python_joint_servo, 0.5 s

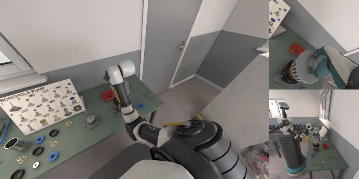R joints 32 -3 116 -8 -106 -2, 512 -237 291, 8 -6 -100, 99 -7 8, 31, tips 15 23 124, 24 69 125, 6 69 125, -10 43 56, -22 41 51. Torso joints 412. Base. Head -35 45. Camera 62 -49 717, 57 -40 -71, -57 -82 0
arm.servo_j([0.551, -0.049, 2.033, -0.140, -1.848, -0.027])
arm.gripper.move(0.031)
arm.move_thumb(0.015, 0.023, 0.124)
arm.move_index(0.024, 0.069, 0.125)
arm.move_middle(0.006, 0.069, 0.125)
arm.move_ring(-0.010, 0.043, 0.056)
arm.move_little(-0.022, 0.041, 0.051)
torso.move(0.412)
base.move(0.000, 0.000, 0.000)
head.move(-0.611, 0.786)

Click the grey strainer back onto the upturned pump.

arm.servo_j([0.468, -0.075, 1.964, -0.169, -1.779, 0.070])
arm.gripper.move(0.017)
arm.move_thumb(0.017, 0.045, 0.118)
arm.move_index(0.022, 0.058, 0.122)
arm.move_middle(0.006, 0.058, 0.121)
arm.move_little(-0.021, 0.041, 0.051)
